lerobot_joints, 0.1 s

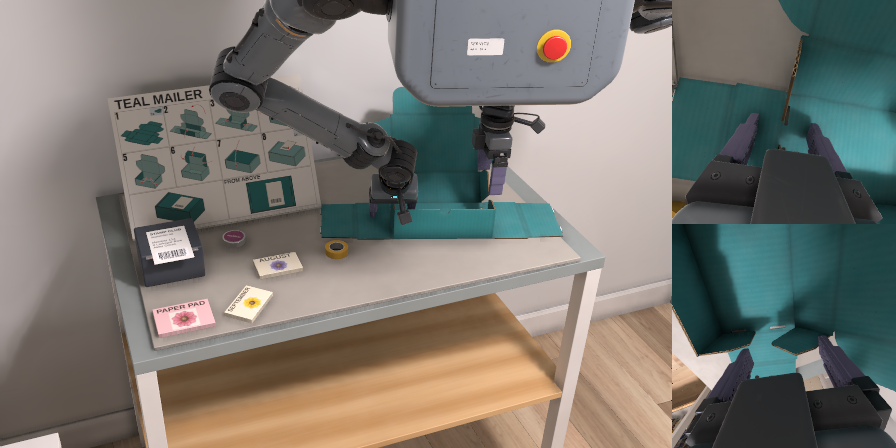R joints 65 25 -106 90 -62 -24 59, 405 -112 94, 3 0 -100, 100 6 3, 94. L joints 38 33 -103 96 -1 -61 101, 379 105 29, 51 -2 -86, -3 -100 0, 70. Torso joints 686. Base. Camera -1185 290 1016, 84 -3 -55, -4 -100 0
{"right_j1.pos": 64.8, "right_j2.pos": 25.1, "right_j3.pos": -105.8, "right_j4.pos": 90.0, "right_j5.pos": -61.8, "right_j6.pos": -24.1, "right_j7.pos": 58.6, "right_grip.pos": 100, "left_j1.pos": 38.5, "left_j2.pos": 33.0, "left_j3.pos": -103.4, "left_j4.pos": 95.6, "left_j5.pos": -1.0, "left_j6.pos": -60.6, "left_j7.pos": 100.6, "left_grip.pos": 75, "t1.pos": 686.4, "forward.pos": 0.0, "left.pos": 0.0, "turn_left.pos": 0.0}

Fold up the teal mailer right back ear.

{"right_j1.pos": 64.8, "right_j2.pos": 26.4, "right_j3.pos": -107.6, "right_j4.pos": 93.6, "right_j5.pos": -62.2, "right_j6.pos": -23.9, "right_j7.pos": 53.9, "right_grip.pos": 100, "left_j1.pos": 38.4, "left_j2.pos": 31.9, "left_j3.pos": -105.0, "left_j4.pos": 93.2, "left_j5.pos": 1.0, "left_j6.pos": -59.7, "left_j7.pos": 100.4, "left_grip.pos": 75, "t1.pos": 684.7, "forward.pos": -0.1, "left.pos": 0.1, "turn_left.pos": 0.0}
